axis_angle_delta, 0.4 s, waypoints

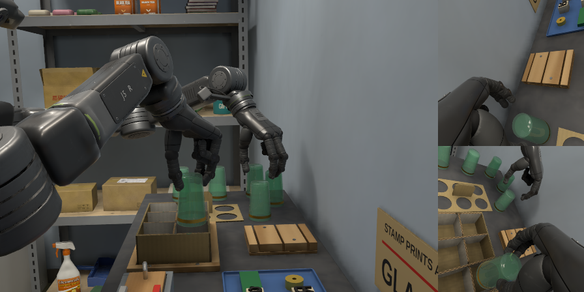R 518 -55 147, 0 0 -100, 70 71 0, 35, tips 15 21 124, 24 71 125, 6 70 125, -10 43 56, -22 42 51. L 663 163 113, 0 0 -100, -71 70 0, 62, tips 15 -8 124, 24 -85 125, 7 -85 125, -10 -40 66, -21 -39 60. Base. Camera 551 -802 328, 2 99 -16, 100 -3 -2

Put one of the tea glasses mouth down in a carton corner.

right position: -0.1 0.0 -1.8; rotation: 0.68 -0.73 0.00 0.6; gripper: 2.0; thumb: 0.1 1.7 -0.4; index: -0.1 -0.9 -0.2; middle: 0.0 -0.9 -0.3; ring: 0.0 -0.1 0.0; little: 0.1 0.0 0.1
left position: 0.0 0.0 0.0; thumb: 0.0 0.0 0.0; index: 0.0 0.0 0.0; middle: 0.0 0.0 0.0; ring: 0.0 0.0 0.0; little: 0.0 0.0 0.0
base: 0.0 0.0 0.0
